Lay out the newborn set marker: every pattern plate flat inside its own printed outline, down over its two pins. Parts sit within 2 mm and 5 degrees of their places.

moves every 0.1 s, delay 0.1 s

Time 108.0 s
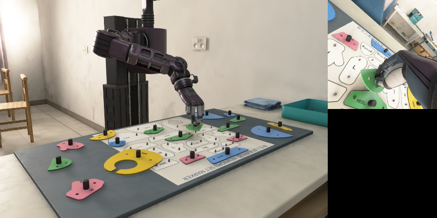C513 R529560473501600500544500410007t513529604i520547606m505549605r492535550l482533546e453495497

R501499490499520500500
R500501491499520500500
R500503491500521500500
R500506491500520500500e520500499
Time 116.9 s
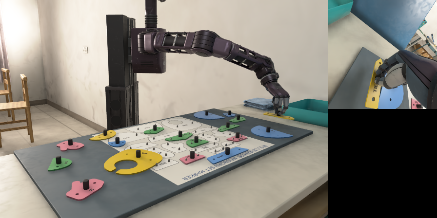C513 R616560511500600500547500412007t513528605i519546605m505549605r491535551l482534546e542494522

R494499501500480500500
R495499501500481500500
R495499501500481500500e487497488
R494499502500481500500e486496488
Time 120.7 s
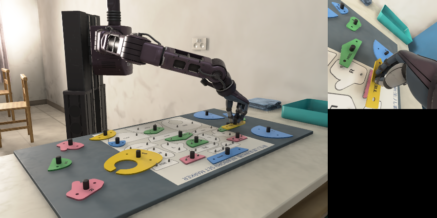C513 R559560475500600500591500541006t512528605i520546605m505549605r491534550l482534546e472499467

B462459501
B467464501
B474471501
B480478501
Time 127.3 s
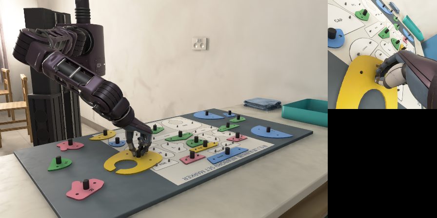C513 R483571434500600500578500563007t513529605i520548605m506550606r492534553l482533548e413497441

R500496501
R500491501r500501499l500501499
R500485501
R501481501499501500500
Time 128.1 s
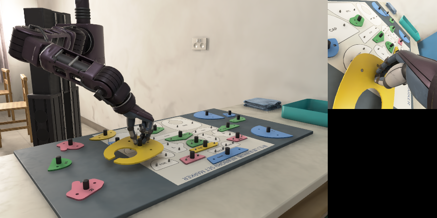C513 R486560436500600499581501558007t514529605i520548605m506550606r492534551l482534546e410495441

R534490520500519500500
R533495522500520500500
R531498523500520500500
R529499524500520500500
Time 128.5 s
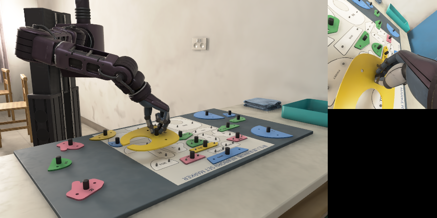C513 R498556443499600499593501538007t513529605i520548605m505549606r492534551l482534546e414495441

R527500525500520500500e521501501
R525500526500520500500e522501502
R523499527500520499500e523502503
R522499527500520499500e525502504
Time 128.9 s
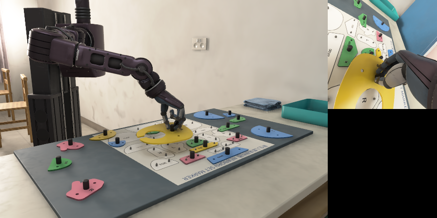C513 R510557453499600500599501510007t513529605i520548605m505549606r492534551l482534546e423496441

R520499527500520499500
R518499528500520500500
R516499529500520500500
R515499530500520500500
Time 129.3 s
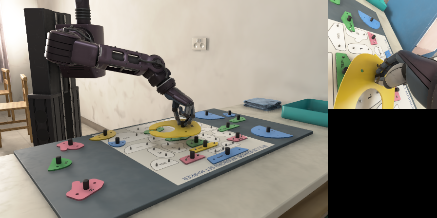C513 R518557464499600500598501482007t513529605i520548605m505549606r492534551l482534546e434498444

R512499531500520499500
R511499533499520499500
R509500533500520500500e535502518
R507500535500520500500e537495521
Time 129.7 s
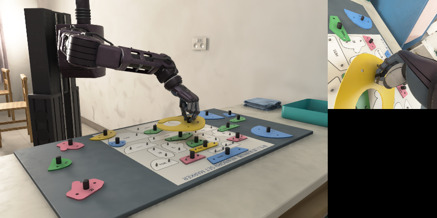C513 R525557478500600499587500451007t513529605i520548605m505549606r492534551l482534546e452500451

R505500536500520500500e541481526
R504500537500519500500
R502499536500520500500
R500499536500520500500e541454547
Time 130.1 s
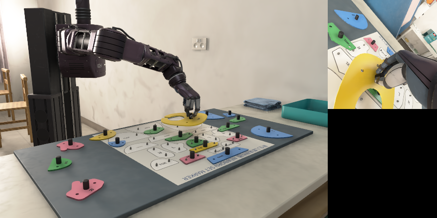C513 R527557491500600500573500431007t513529605i520548605m505549606r492534551l482534546e464494460

R498499536500520500500e536460552
R496501538500520500500e531472554
R494506538500520500500e526485552
R493511536500518500500e522494550
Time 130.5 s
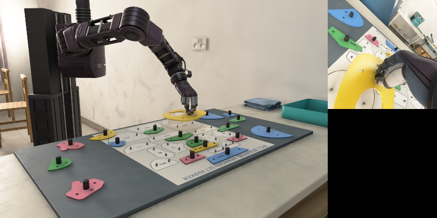C513 R527558506500600500550500414007t513529605i520548605m505549606r492534551l482534546e480478480

R494518527500513500500e516500542
R496522516500507500500e511507529
R498515507500503500500
R499506503
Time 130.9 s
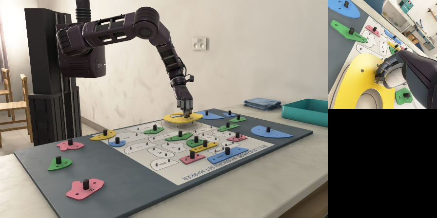C513 R525565517500600499532499405007t513529605i520548605m505549606r492534551l482534546e487478498

R499500501
hold
hold
hold
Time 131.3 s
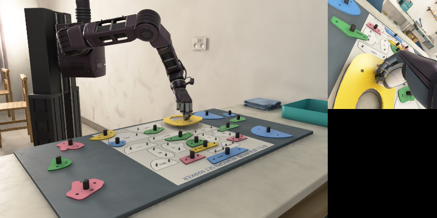C513 R525566518500600499532499405007t513529605i520548605m505549606r492534551l482534546e488479499

R500502502501496506500
R500504502501493511500
R500504502500495509500
R499503501
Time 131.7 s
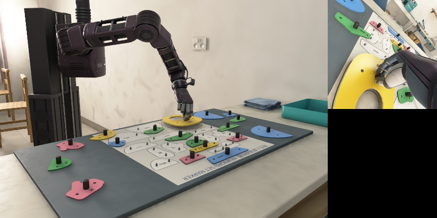C513 R525567518490600500537504407007t513529605i520548605m505549606r492534551l482534546e488480499

R499504501
R499506501
R499506501
R499506501
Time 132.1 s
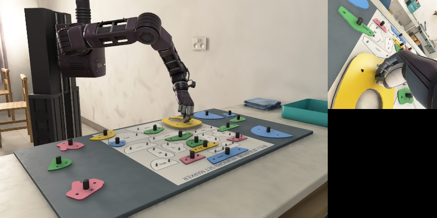C513 R524569518489599500538504407007t513529605i520548605m505549606r492534551l482534546e488482499

hold
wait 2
Rt499505499i499498500m500496498
Rt500502500i500499500m500499500
Rt500499500i500501500m500501500
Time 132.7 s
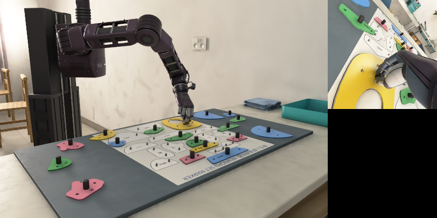C513 R524571518489599500538504407008t513528605i520548605m505550606r492534551l482534546e488483499

Rt500497500i500504500m500504500
Rt500495500i500506500m500505500
R500497501t500493499i500507500m500507499r500500502l500500501
R500488501t500496499m500505499r500499503
R500478500500499500500i500503500m500502500r500499504l500500502
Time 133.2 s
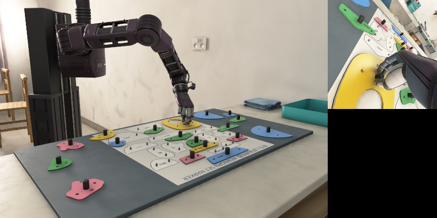C513 R524571518489599500538504407018t513523605i520553605m505555606r492534551l482534546e488483499

R501476493501496500500r500500502
R504480484501492500500r500500502e491481484
R507485472501488499500l500500501
R508490464501485498500r500500501
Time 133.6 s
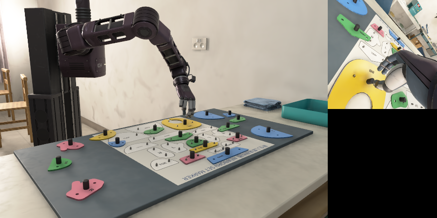C513 R526562515489599500543505410022t513522604i520556605m505557606r492534554l482534548e486476495

R506494458502483498500m501500499l501499502
R502497456502482498500e474503451
R497498453501483497500e467514444
R491499452501485497500e459522442
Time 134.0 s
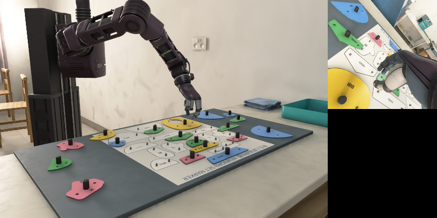C513 R528559498492600500563505423022t513522604i520556605m505557605r492534555l482533550e477474478

R485500453501486497500e453524446
R480500455501488497500e447524451
R474499459500491497500e445522459
R470499461500494497500e444521466
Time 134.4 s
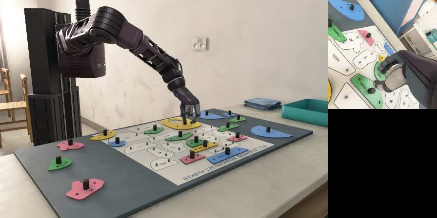C513 R523560478496600501578504437022t513522604i520556605m506557605r492534555l482533550e458483456

R469499467500496498500e449517475
R471500473500498498500
R479504483500499499500
R487507490
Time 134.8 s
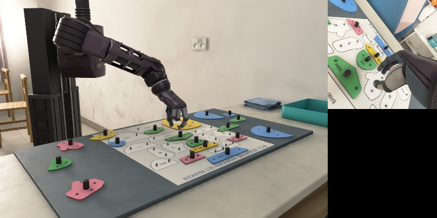C513 R510559462500600500582500443022t513522604i520556605m506557605r492534555l482533550e435490444

hold
R498502500
R500500501
hold
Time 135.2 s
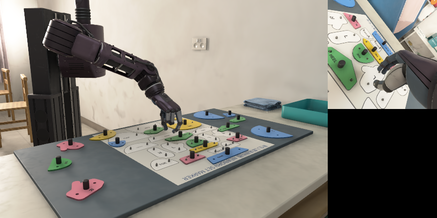C513 R507561460499600500582501443022t513522604i520556605m506557605r492534555l482533550e433491443

B500501499
B499506493
B497515481
B496525467
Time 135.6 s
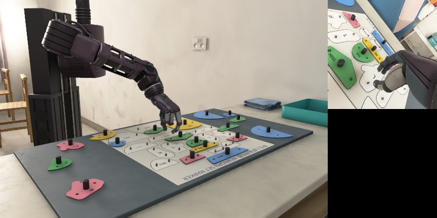C513 R505562460499600501581501441022t513522604i520556605m506557605r492534555l482533550e430491445

B495535455
B494545444
B493552435
B492556429
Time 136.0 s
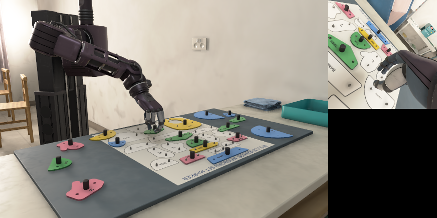C513 R489561464499600500570501429022t513522604i520556605m506557605r492534555l482533550e413491461

B492559425
B492560423
B493558426
B493555430
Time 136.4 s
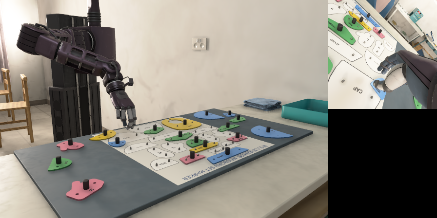C513 R466561473500600500553501415022t513522604i520556605m506557605r492534555l482533550e392491486

B494550436
B494543445
B495534456
B496524469
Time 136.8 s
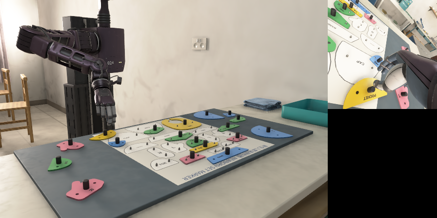C513 R453561481500600500539501408022t513522604i520556605m506557605r492534555l482533550e382491504

B498514482
hold
hold
hold
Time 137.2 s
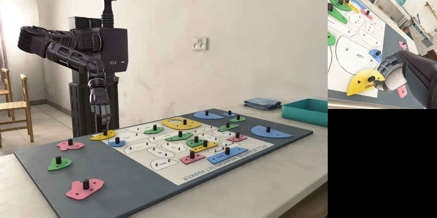C513 R449561484500600501535501406022t513522604i520556605m506557605r492534555l482533550e378491512

hold
hold
hold
hold
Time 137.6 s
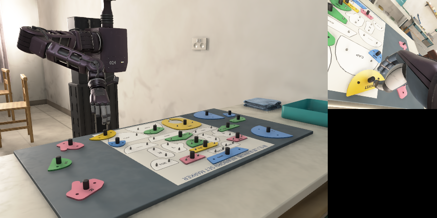C513 R449561484500600501535501406022t513522604i520556605m506557605r492534555l482533550e379491512

hold
R501512501499506500500
R501524501499510500500t500504500i500495500m500496500
R501524501500508500500
R501516501i500495500m500496500
